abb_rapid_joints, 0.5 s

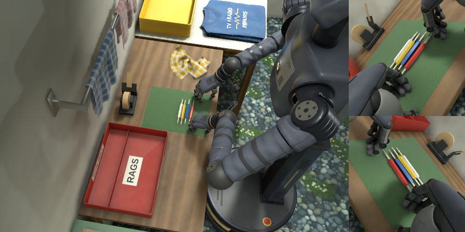R joints -21 36 -24 115 10 -43 18, 333 -197 795, 0 0 -100, 93 36 1, 35, tips 15 21 125, 21 71 126, 4 71 125, -12 71 122, -28 72 109. L joints 46 20 -110 103 0 -64 86, 343 -28 795, 0 0 -100, -88 48 0, 34, tips 15 -22 125, 21 -71 125, 4 -71 125, -13 -71 122, -28 -72 109. Torso joints 825. Base. Camera 427 765 2099, 3 -54 -84, -99 -10 3
T_ROB_R: MoveAbsJ [-21.4,35.8,-24.2,114.8,9.8,-43.1,18.1], vmax, fine, tool0;
T_ROB_R: g_MoveTo 34.8;
T_ROB_R: Set_thumb [14.8,21.1,124.5];
T_ROB_R: Set_index [20.9,70.9,125.6];
T_ROB_R: Set_middle [4.1,71.0,125.5];
T_ROB_R: Set_ring [-12.5,70.5,121.6];
T_ROB_R: Set_little [-27.9,72.5,109.3];
T_ROB_L: MoveAbsJ [46.2,20.3,-110.0,102.9,-0.1,-63.9,86.2], vmax, fine, tool0;
T_ROB_L: g_MoveTo 34.1;
T_ROB_L: Set_thumb [14.5,-22.0,124.6];
T_ROB_L: Set_index [20.7,-70.9,125.3];
T_ROB_L: Set_middle [4.2,-71.3,125.2];
T_ROB_L: Set_ring [-13.0,-70.6,122.0];
T_ROB_L: Set_little [-27.6,-71.9,109.4];
Set_torso [825.3];
Set_base [0.0,0.0,0.0];

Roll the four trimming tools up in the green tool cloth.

T_ROB_R: MoveAbsJ [-20.9,35.5,-24.4,114.1,9.8,-42.9,17.9], vmax, fine, tool0;
T_ROB_R: g_MoveTo 0.1;
T_ROB_R: Set_thumb [16.8,45.9,118.9];
T_ROB_R: Set_index [20.9,55.6,122.8];
T_ROB_R: Set_middle [4.2,61.9,123.8];
T_ROB_R: Set_ring [-12.4,61.7,121.6];
T_ROB_R: Set_little [-28.0,63.8,109.3];
T_ROB_L: MoveAbsJ [46.2,20.0,-109.9,102.3,0.0,-63.7,86.0], vmax, fine, tool0;
T_ROB_L: g_MoveTo 2.5;
T_ROB_L: Set_thumb [16.5,-45.4,118.4];
T_ROB_L: Set_index [20.7,-59.1,123.1];
T_ROB_L: Set_middle [4.2,-64.9,124.0];
T_ROB_L: Set_ring [-13.0,-65.5,122.0];
T_ROB_L: Set_little [-27.8,-65.9,109.4];
